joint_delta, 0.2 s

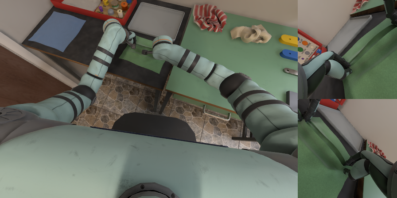R joints 56 16 -59 85 47 -106 114, 523 -2 12, 0 1 -100, 98 -21 0, 1, tips 11 39 100, 18 48 105, 4 56 105. L joints 33 15 -11 89 41 -87 34, 572 173 14, 0 0 -100, -98 21 -1, 0, tips 13 -40 102, 18 -48 106, 3 -55 104. Torso joints 251. Base. Head 8 66. Camera 107 8 548, 29 6 -95, 14 -99 -2

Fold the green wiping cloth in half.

R501500510509514481501499t505520489i498480490m500492497 L502500504512508481508500t504477487i498525487m500507497 B500500500
